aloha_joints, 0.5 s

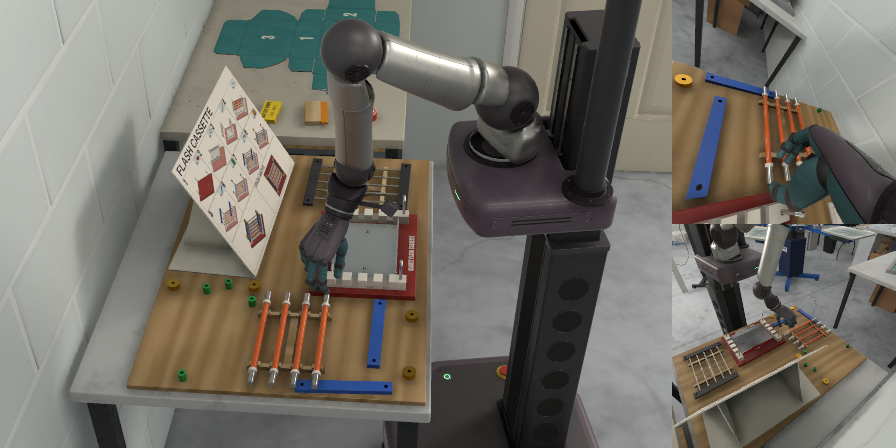R joints -19 61 -25 127 -54 -54 15, 393 53 86, -3 -4 -100, 67 74 -5, 33, tips 15 22 124, 24 71 126, 6 70 126, -10 40 66, -21 39 60. Torso joints 797. Base. Camera 482 1424 1345, -6 -77 -63, -100 9 -1
[-0.327, 1.067, -0.443, 2.208, -0.946, -0.949, 0.264, 0.35, 0.015, 0.022, 0.124, 0.024, 0.071, 0.126, 0.006, 0.070, 0.126, -0.010, 0.040, 0.066, -0.021, 0.039, 0.060, 0.797, 0.000, 0.000, 0.000]

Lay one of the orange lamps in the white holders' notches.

[-0.441, 1.032, -0.351, 2.135, -0.523, -0.721, 0.444, 0.35, 0.015, 0.022, 0.124, 0.024, 0.071, 0.126, 0.006, 0.070, 0.126, -0.010, 0.040, 0.066, -0.021, 0.039, 0.060, 0.797, 0.000, 0.000, 0.000]
